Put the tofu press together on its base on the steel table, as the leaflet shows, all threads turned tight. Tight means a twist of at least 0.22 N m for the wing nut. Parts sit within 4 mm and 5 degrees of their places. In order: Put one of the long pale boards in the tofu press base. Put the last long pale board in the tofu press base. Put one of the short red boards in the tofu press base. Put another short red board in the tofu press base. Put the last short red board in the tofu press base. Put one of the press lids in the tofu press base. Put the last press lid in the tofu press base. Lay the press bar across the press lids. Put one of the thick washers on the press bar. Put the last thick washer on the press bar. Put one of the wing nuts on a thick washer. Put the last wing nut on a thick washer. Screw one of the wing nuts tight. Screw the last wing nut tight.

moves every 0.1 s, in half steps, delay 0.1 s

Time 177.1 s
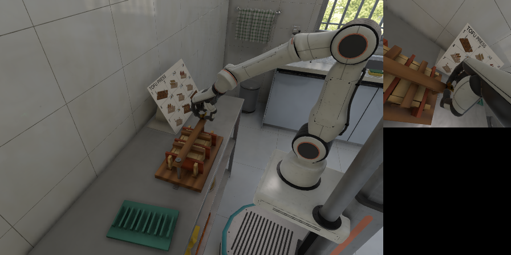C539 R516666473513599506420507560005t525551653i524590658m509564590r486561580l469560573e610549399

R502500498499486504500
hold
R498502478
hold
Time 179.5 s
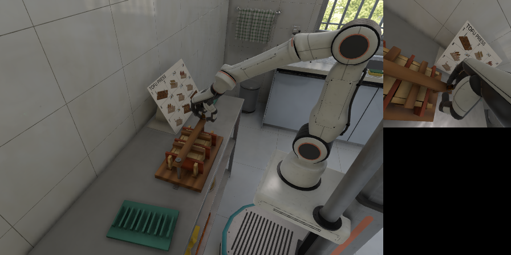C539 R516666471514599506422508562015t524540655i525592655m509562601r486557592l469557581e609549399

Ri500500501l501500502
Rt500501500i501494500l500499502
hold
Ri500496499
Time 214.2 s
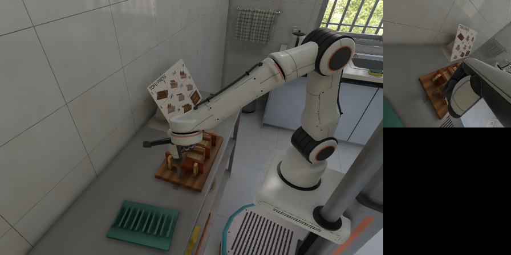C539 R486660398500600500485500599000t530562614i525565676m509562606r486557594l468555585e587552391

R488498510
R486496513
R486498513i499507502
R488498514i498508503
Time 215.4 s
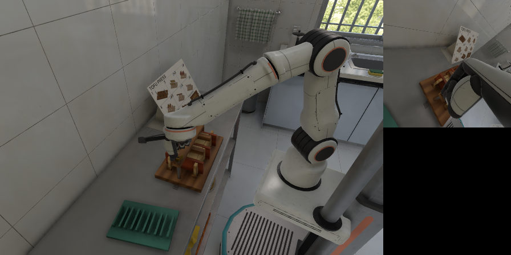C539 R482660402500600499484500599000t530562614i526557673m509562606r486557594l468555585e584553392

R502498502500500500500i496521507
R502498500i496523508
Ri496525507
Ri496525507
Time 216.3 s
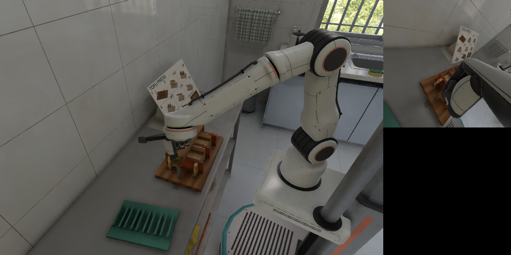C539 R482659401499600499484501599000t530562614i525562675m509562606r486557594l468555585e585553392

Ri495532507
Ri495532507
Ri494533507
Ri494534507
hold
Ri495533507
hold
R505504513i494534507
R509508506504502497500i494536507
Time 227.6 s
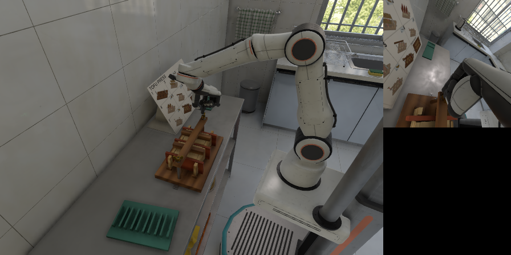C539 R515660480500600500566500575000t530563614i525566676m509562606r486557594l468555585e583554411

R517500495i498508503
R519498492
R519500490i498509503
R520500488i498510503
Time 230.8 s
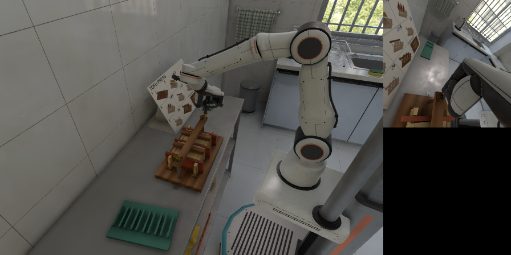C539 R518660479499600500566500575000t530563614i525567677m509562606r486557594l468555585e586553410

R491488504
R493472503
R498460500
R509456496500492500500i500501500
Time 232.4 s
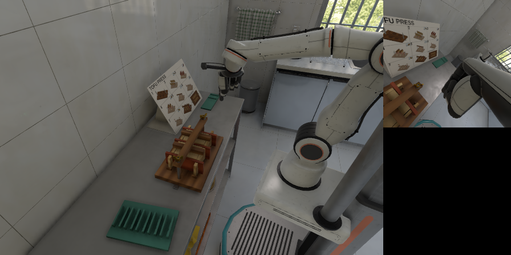C539 R537633471500600501503499600000t530562614i525565676m509562606r486557594l468555585e628551389

R526478489500476500500
R519496492500482500500
R512514498498490500500
R504514499
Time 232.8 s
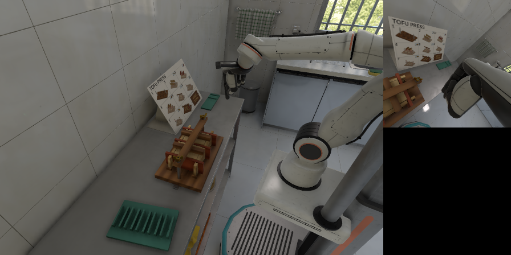C539 R543631469499600500486499599000t530562614i525565676m509562606r486557594l468555585e638555381

hold
hold
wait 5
Rt500501503i499507502m500500501
Rt499498525i498521506m499501516r500498507l500499501
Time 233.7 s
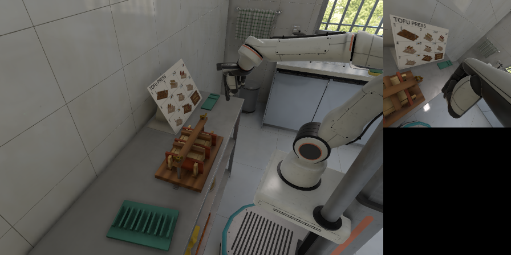C539 R543632469499600500485500599000t530562614i525565676m509562606r486557594l468555585e638555380

Rt495475554i497547507m498514544r499501534l501496520
Rt492442558i501569501m497554565r497538570l498514554
Rt493428534i504555498m498582552r497575568l493561566
R500500502t497451509i503537494m499570525r498587539l491592538
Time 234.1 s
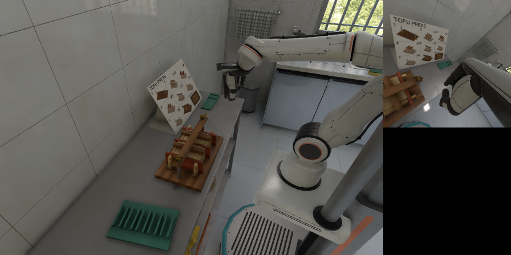C539 R543632469499600500486500599033t525539668i523608683m507578653r485560634l469551610e638555380

Rt499477498i505521495m500534504l494569507
R500500500t500491498m500511500r500520498l498535491
Ri503508498r500508499l500512494
hold
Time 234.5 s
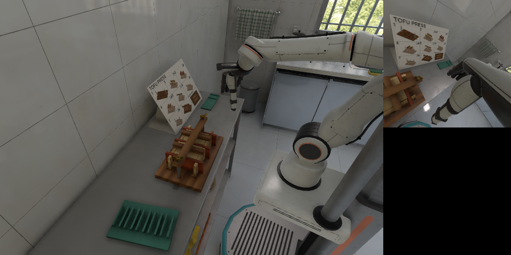C539 R543632469499600500485500599136t521487676i529646678m505646678r482646673l460640649e638555380

hold
Rl500500501
hold
Rl500500501
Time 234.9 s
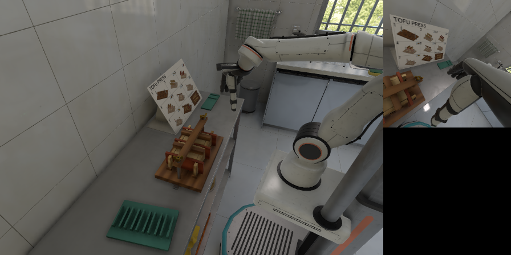C539 R543632469499600500486500599136t521484675i530648677m505649678r482650673l460647645e638555380

hold
hold
Rl501499501
Rl501498502
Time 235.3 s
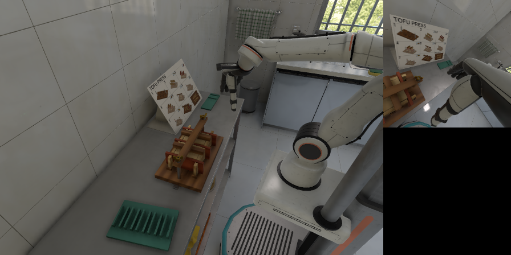C539 R543632469499600500486500599136t521484675i530648677m505649678r482650673l460647646e638555380

Rl501499501
Rl500501499
hold
hold
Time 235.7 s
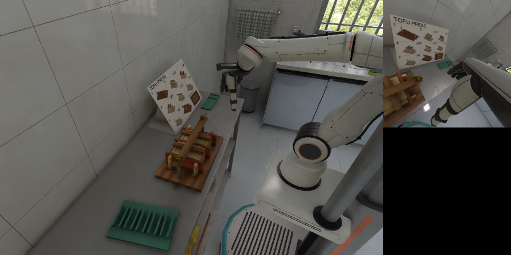C539 R543632469499600500486500599136t521484675i530648677m505649678r482650673l461646647e638555380

Rl499504498
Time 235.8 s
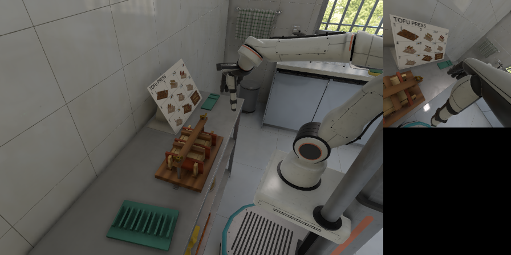C539 R543632469499600500486500599136t521484675i530648677m505649678r482650673l461643648e638555380

done
